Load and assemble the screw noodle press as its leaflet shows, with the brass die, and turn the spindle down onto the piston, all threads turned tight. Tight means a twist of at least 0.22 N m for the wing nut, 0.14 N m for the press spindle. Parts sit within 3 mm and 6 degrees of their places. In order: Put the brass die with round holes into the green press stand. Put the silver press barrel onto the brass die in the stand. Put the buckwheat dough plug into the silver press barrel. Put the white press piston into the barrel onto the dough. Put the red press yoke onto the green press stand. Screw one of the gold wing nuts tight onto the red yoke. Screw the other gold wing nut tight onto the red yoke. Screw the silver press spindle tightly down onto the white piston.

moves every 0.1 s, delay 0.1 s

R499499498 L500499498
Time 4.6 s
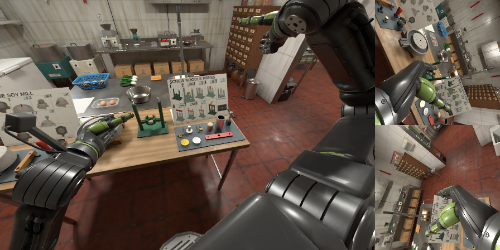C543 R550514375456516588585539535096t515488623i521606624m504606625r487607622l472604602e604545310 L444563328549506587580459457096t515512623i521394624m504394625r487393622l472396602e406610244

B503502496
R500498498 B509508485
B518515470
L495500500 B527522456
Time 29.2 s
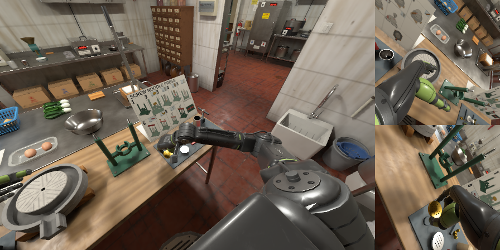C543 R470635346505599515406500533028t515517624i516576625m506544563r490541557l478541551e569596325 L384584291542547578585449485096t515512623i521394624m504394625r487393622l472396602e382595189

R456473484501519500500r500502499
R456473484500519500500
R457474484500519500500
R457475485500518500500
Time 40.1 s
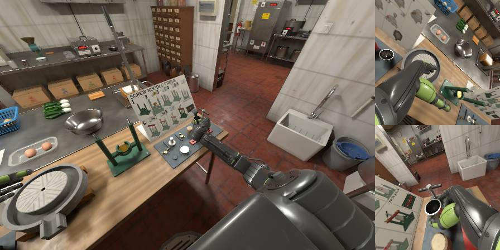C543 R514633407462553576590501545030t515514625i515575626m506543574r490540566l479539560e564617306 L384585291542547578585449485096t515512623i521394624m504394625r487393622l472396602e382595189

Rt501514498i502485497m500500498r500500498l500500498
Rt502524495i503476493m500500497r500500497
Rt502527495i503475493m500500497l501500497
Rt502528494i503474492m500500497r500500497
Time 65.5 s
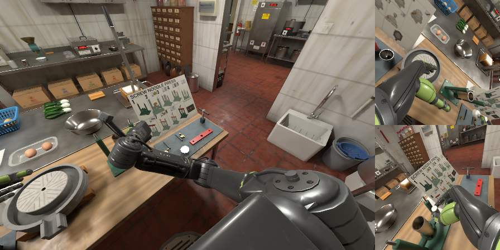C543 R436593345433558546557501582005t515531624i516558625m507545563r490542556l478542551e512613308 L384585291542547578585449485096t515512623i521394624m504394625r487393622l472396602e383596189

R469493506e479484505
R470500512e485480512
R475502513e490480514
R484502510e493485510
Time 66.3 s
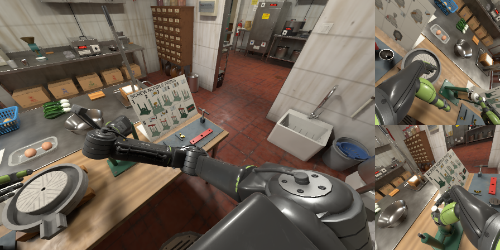C543 R420592350432559545555500583005t515531624i516558625m507545563r490542556l478542551e504603314 L384585291542547578585449485096t515512623i521394624m504394625r487393622l472396602e383595189

hold
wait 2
R502500500
hold
R502499500
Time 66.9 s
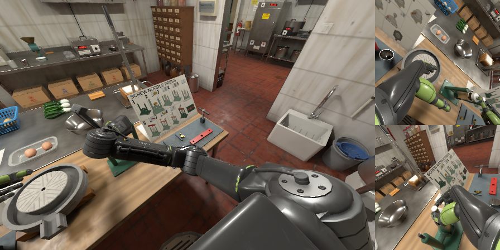C543 R420593350432559544555500583005t515531624i516558625m507545563r490542556l478542551e504603314 L384585291542547578585449485096t515512623i521394624m504394625r487393622l472396602e383595189

Rt503516495r500501500
hold
hold
R502500500499500501500
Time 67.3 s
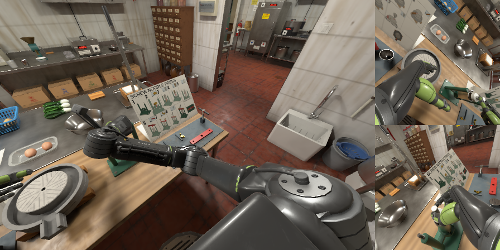C543 R420593350432559545555500583005t516531624i516558625m507545563r490543556l478542551e504603314 L384585291542547578585449485096t515512623i521394624m504394625r487393622l472396602e383595189

R501502500498500502500
R501504499498500501500
R501504499
R502504499
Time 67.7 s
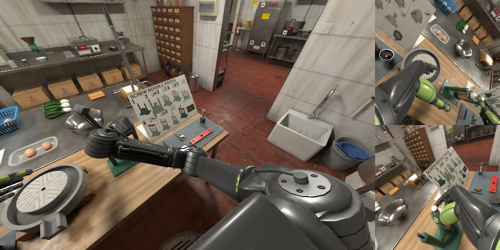C543 R420595350432559543555503583005t516531624i516558625m507545563r490543556l478542551e504604313 L384585291542547578585449485096t515512623i521394624m504394625r487393622l472396602e383595189

R502505500
R501505500
R501505500
R502504499
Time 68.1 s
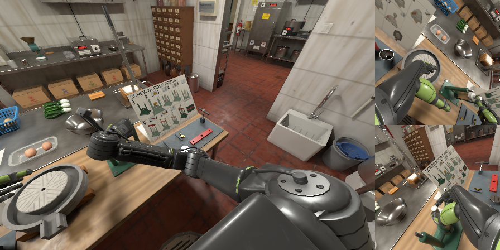C543 R419597350432559543555503583005t516531624i516558625m507545563r490543556l478542551e505605313 L384585291542547578585449485096t515512623i521394624m504394625r487393622l472396602e383595189

R502504499
R501504500
R501505500
R502505500
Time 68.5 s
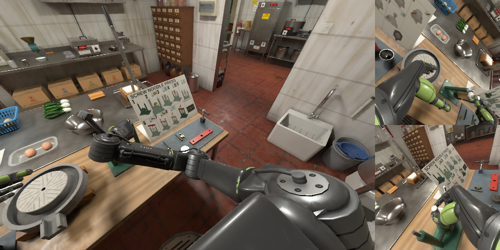C543 R419600350432559543555503583005t516531624i516558625m507545563r490543556l478542551e506606312 L384585291542547578585449485096t515512623i521394624m504394625r487393622l472396602e383595189

R502504499
R501504499
R501504500
R502504500
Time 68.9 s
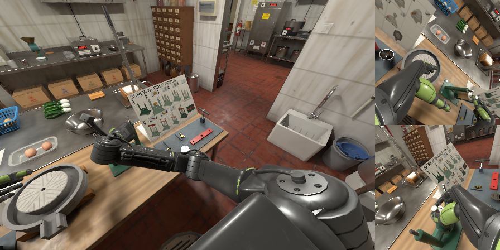C543 R419602350432559543555503583005t516531624i516558625m507545563r490543556l478542551e506607311 L384585291542547578585449485096t515512623i521394624m504394625r487393622l472396602e383595189

R502504500
R501504499
R501505499
R501504499
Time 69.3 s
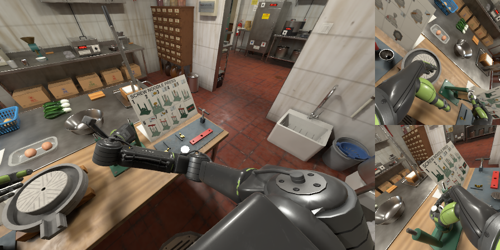C543 R419605350432559543555503583005t516531624i517558625m507545563r490543556l478542551e507608311 L384585291542547578585449485096t515512623i521394624m504394625r487393622l472396602e383595189

R502502500
hold
R501499500
hold
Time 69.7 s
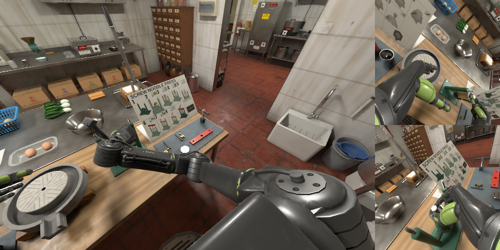C543 R419605350432559543555503583006t516531624i517558625m507545563r490543556l478542551e507608311 L384585291542547578585449485096t515512623i521394624m504394625r487393622l472396602e383595189

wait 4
R502499500t501510497i501490497
Rt500502500i500498500
Rt500498500i500502500
R502499499t500496500i500504500
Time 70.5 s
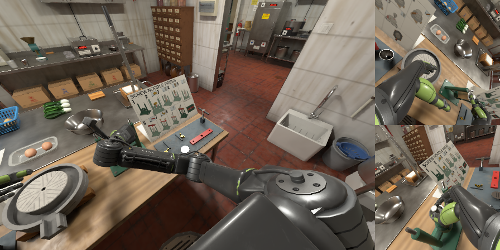C543 R419605350432559543555503583008t516530624i516559626m507545563r490543556l478542551e507608311 L384585291542547578585449485096t515512623i521394624m504394625r487393622l472396602e383595189

R505497496t500493500i500510500m500500502r500499501l500499501
R509493492t499483500i499520500r500500503l500500503
R518487485t499488500i499516500m500498507r500498506l500499504
R526485481m500498508r500499504l501497504
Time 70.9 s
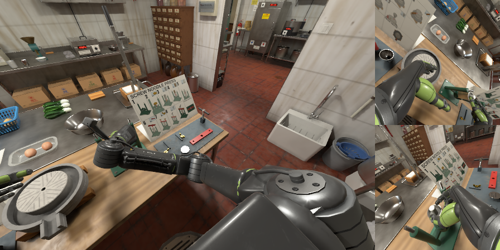C543 R423602347432559543555503583029t515516624i516576626m507544565r490542559l478541554e509610310 L384585291542547578585449485096t515512623i521394624m504394625r487393622l472396602e383595189

R534489484500498499500m499499508r500497504l501498505
R539495491500496497500m499501505r500498504e529507509
R540502503501492494500e538504514
R538509513501489491500l500500502e546502516
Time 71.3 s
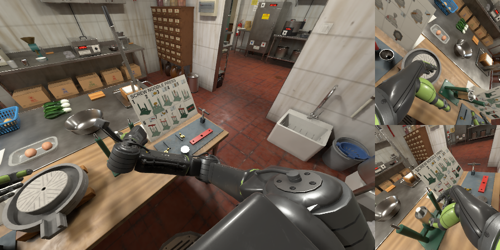C543 R438600343432562539550500587032t515515624i516579626m506544573r490539564l478539558e521613314 L384584291542547578585449484096t515512623i521394624m504394625r487393622l472396602e383595189

R537512518501487489500m500500501r500501501e550498515
R537514519501486488500r500501501e553494514
R536514520501486488500e554491513
R536514520501486488500l501500500e554487510
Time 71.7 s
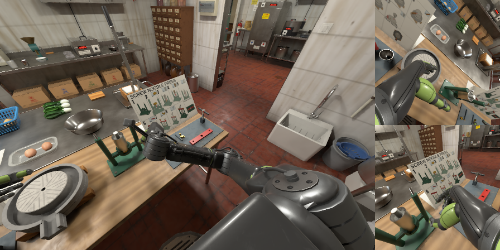C543 R454607351437573527531492595032t515515624i515579626m506544574r490540566l478539560e544611319 L384585291542547578585449484096t515512623i521394624m504394625r487393622l472396602e383595189

R536514520501486488500e553483508
R536515521501486489500e552480505
R535515521501486489500e549477503
R535514520501486488500
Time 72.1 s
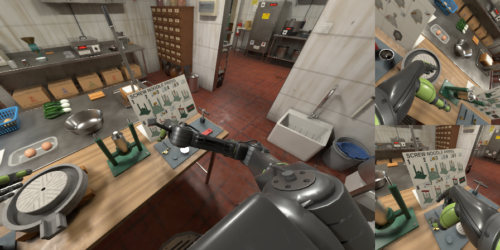C543 R467613358445582517511487599032t515515624i515579626m506544574r490540566l479539560e561605322 L384585291542547578585449484096t515512623i521394624m504394625r487393622l472396602e382595189

R535514520501486488500
R535514520501486489500
R535514520501486489500
R535515520502486488500
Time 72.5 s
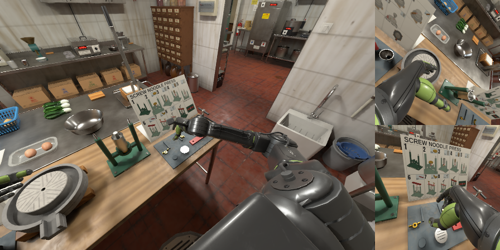C543 R484621368460591507484486598032t515515624i515579626m506544574r490540566l479539560e582591321 L384585291542547578585449485096t515512623i521394624m504394625r487393622l472396602e382595189

R534515520502486488500
R534515519501486489500
R534515519501486489500
R534515519501486488500
